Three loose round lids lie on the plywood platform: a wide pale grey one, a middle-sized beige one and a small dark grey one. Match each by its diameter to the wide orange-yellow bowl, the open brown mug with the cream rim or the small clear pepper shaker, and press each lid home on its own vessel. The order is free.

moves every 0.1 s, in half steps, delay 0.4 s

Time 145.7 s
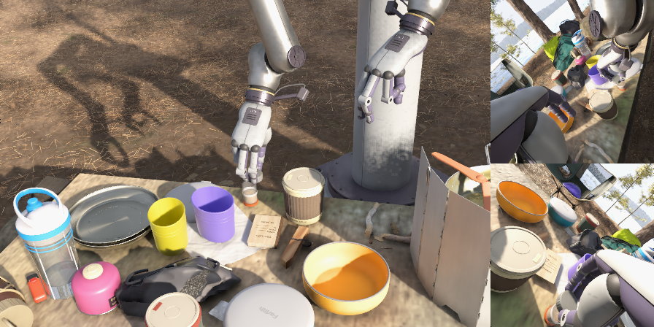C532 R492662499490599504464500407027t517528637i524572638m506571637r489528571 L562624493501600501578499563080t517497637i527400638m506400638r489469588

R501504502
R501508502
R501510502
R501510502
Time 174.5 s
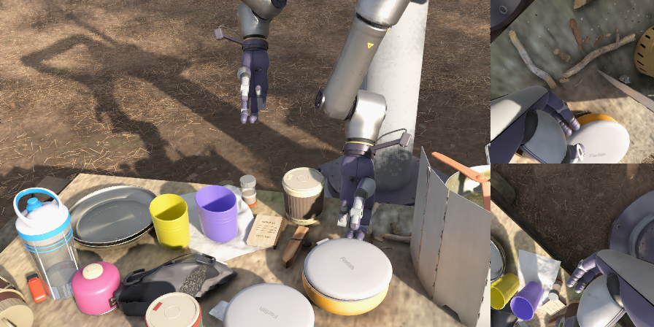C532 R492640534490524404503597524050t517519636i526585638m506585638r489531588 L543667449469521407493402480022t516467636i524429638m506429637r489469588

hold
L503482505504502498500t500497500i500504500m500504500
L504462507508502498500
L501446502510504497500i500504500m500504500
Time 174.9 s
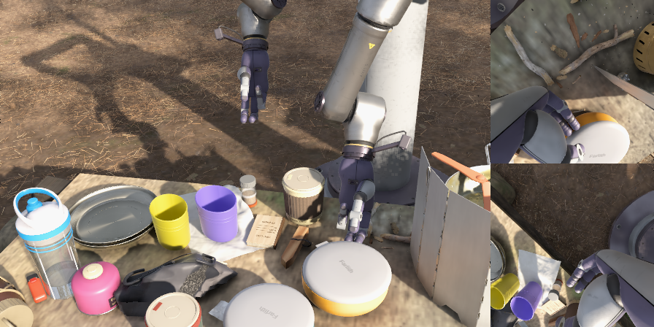C532 R492640534490524404503597524050t517519636i526585638m506585638r489531588 L543668448469521407493402480022t516467636i524429638m505429637r489469588

L499440494512506496500t500497500i500504500m500504500
L495448476513504494500i500504500m500504500
L490462458511502495500t500497500i500504500m500504500
L487482446508502498500t500497500i500504500m500504500
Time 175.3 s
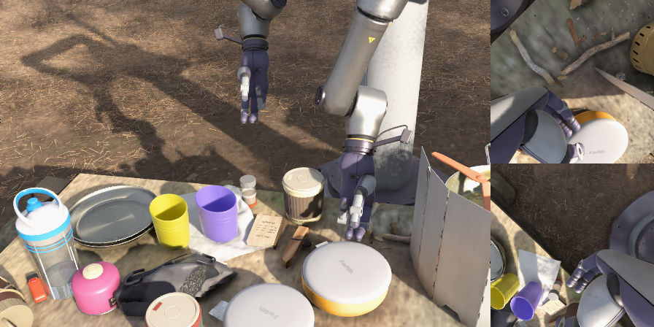C532 R492640534490524404503597524050t517519636i526585638m505585638r489531588 L543662449468525409492403476016t517465636i524432638m505432637r489469588

L486494440i500504500m500504500
L485500438502500499500t500497500i500504500m500504500
L486500440504500498500t500497500i500504500m500504500
L485500438i500504500m500504500
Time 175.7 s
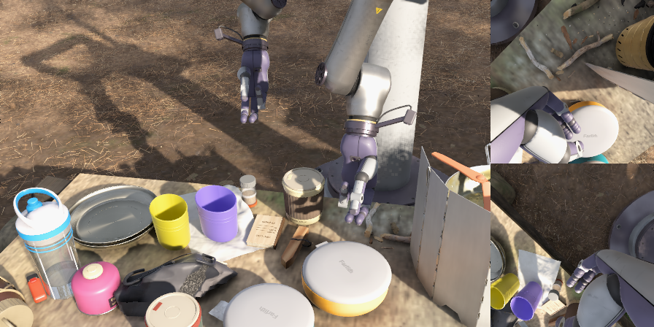C532 R492640534490524404503597524050t517519636i526585638m505585638r489531588 L542653445467533412488406469010t517463636i524436638m505436637r489469588

L485502438502500499500t500497500
L485508443502502499500t500497500
L488514448502502499500t500497500
L492526466t500496500
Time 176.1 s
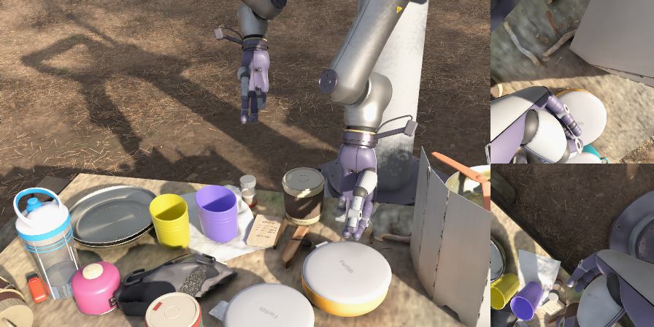C532 R492640534490524404503597524050t517519636i526585638m506585638r489531588 L539653430467536413487407466001t517459636i523442638m506442638r489469588

L496536488
L500528500t500493498i500505499m500504499r500500499
L501512502t501489496i499507497m500506497r500502495
Lt500497499i500503499m500502499
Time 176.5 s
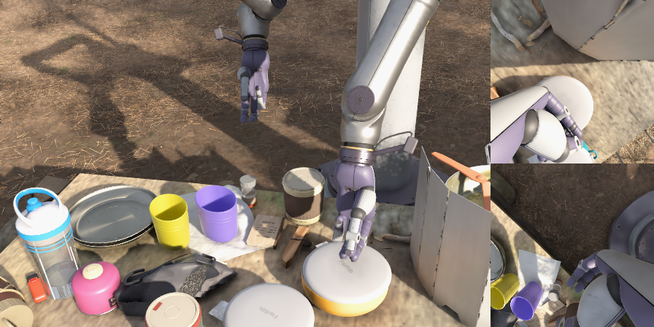C532 R492640534490524404503597524050t517519636i526585638m505585638r489531588 L536655418468537413487407465000t517457637i523443638m506444637r489469588

Li500503499r500501495
Lr500501495
L500504500r500501495
L500508500r500500496
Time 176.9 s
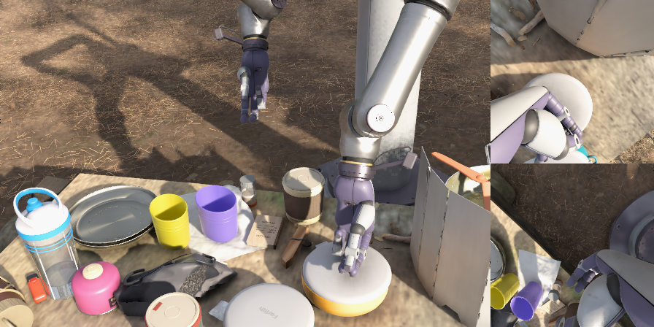C532 R492640534490524404503597524050t517519636i526585638m505585638r489531588 L536660418467537413487407465000t517454636i523444638m505446637r489470585

L500510500r500500498
L500510500
L501510502
L501510502
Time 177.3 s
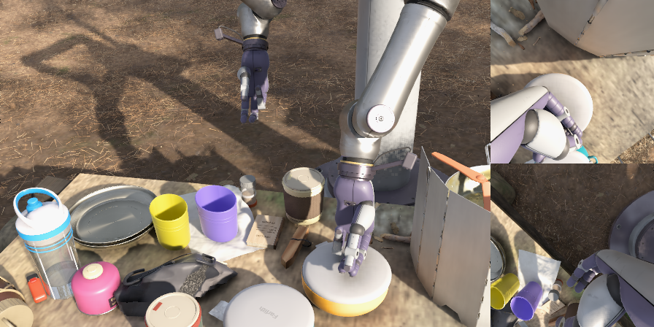C532 R492640534490524404503597524050t517519636i526585638m505585638r489531588 L536660418467537413487407465000t517455637i523443638m505445637r489472579

L501512502
L502516504500500500500
L503518505
L503522505m500497501
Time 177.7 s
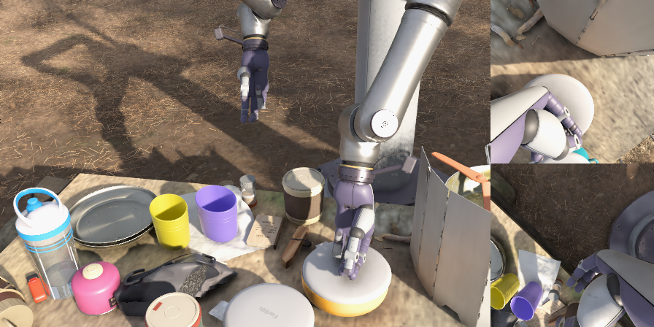C532 R492640534490524404503597524050t517519636i526585638m505585638r489531588 L536662418467537413487407465000t517455637i523443638m506447637r489471578

L504526507i500502499m500496501
L504528509r500500501
L504530509t500496498m500493502r500500502
L504534512m500491503
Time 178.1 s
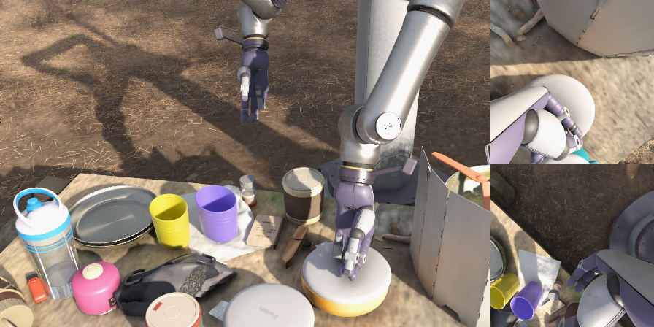C532 R492640534490524404503597524050t517519636i526585638m505585638r489531588 L536662418467538414487408464000t517457637i523444638m506450636r489471578

L504534512r500500502
Lt499495498r500500501
L504532509r500500499
Lt500495499
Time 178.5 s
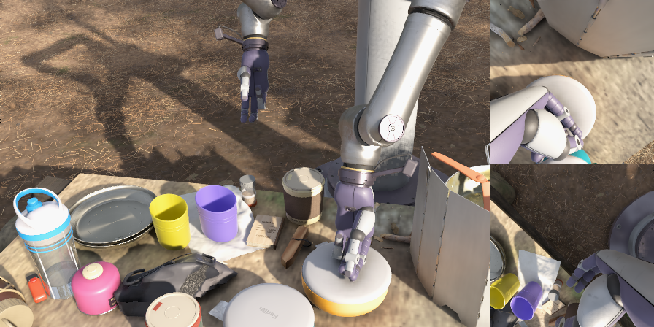C532 R492640534490524404503597524050t517519636i526585638m506585638r489531588 L536663418467539414487408463000t518458637i523444638m506456633r489471579

Lm500486505
L503532510
L504538512
L504542513
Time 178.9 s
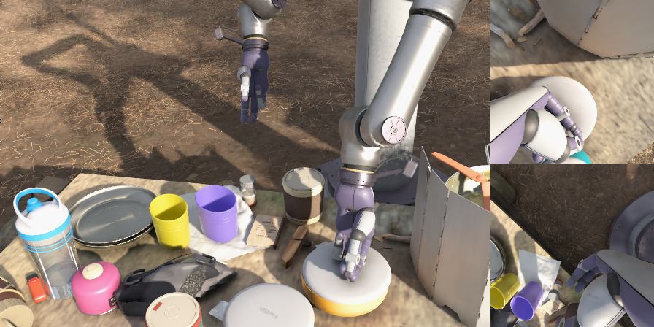C532 R492640534490524404503597524050t517519636i526585638m505585638r489531588 L536664418466540414487408463000t518458637i523445638m505459632r489471580

hold
hold
hold
L506542513
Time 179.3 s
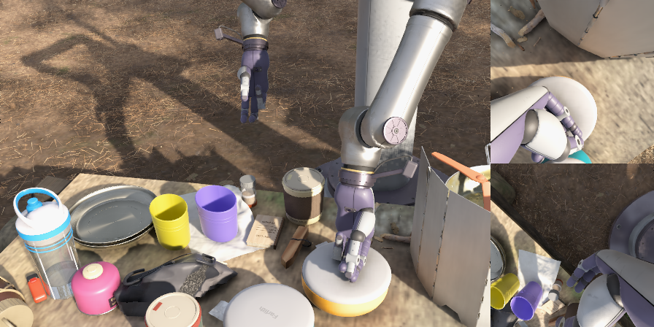C532 R492640534490524404503597524050t517519636i526585638m505585638r489531588 L536664419467540415487408462000t519457637i523444638m506463629r489471579

L505546515
L505546515
hold
hold
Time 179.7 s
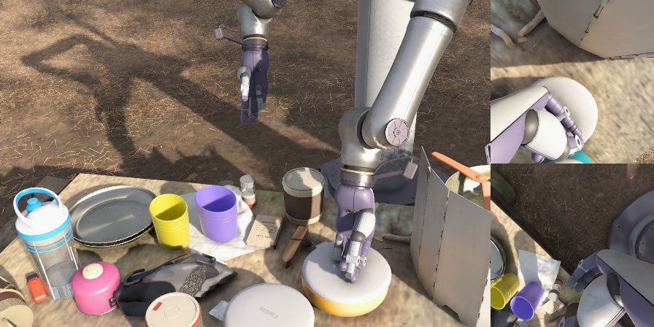C532 R492640534490524404503597524050t517519636i526585638m506585638r489531588 L536665419466540415487408462000t519457637i523444638m506464628r489471579

L502510504m500480510
L497478495t500500499i500498500m500474511r500500502
L498462492490498498500t500508500i501492500m500474509r500499506
L499458494489494496500t499514500i501488500m500478504r500498509
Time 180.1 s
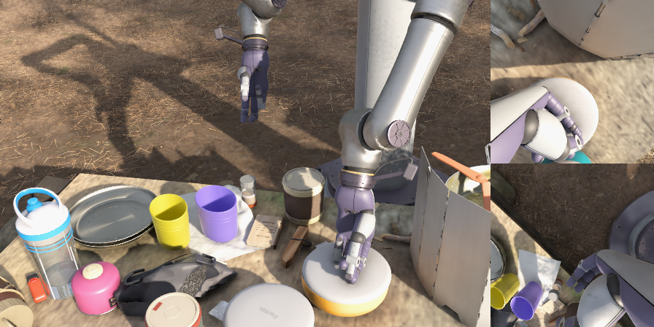C532 R492640534490524404503597524050t517519636i526585638m505585638r489531588 L536665419466541415487409462000t519457637i523444638m505468626r489471579

L506470504491490491500i501487500m500483502
L512486510492486488500i501492500
L514494511489484487500
L515498513491484487500t499500500m500499500
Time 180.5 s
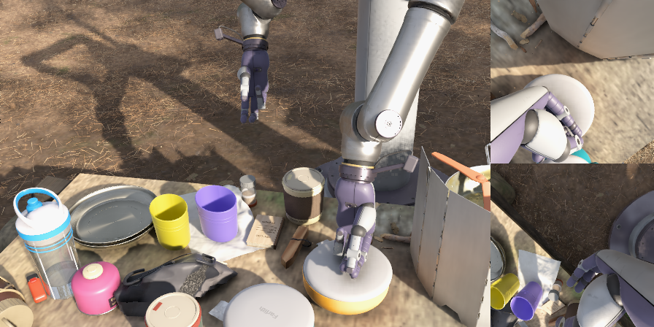C532 R492640534490524404503597524050t517519636i526585638m506585638r489531588 L536660418467539414486408463000t519457636i523441638m506445636r489471581

L517498512491484487500
L518500513493484486500
L519502515493484486500t499499500m500501500
L523502515492484488500
